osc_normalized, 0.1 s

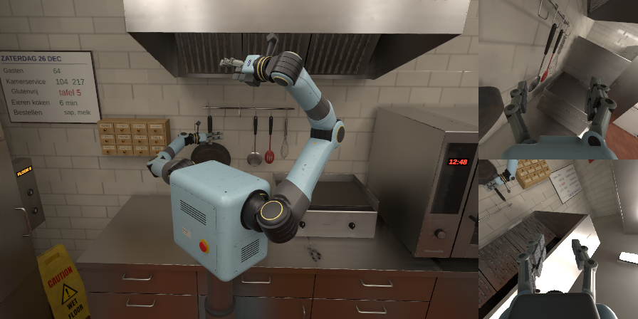R 63 7 935, 6 100 -2, -88 6 47, 50. L 556 647 509, 91 -42 0, -38 -85 37, 99. Camera -564 -697 963, 65 69 -33, 73 -69 1

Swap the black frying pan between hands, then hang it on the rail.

done
